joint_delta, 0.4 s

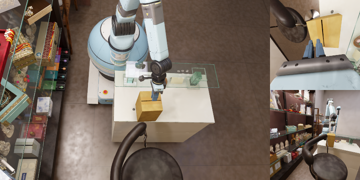R joints -12 10 11 129 -20 24 -55, 654 175 782, 34 3 -94, -94 -7 -34, 13. Camera 1157 -97 1881, -44 13 -89, 3 99 13

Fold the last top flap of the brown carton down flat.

R518429521488566577440554
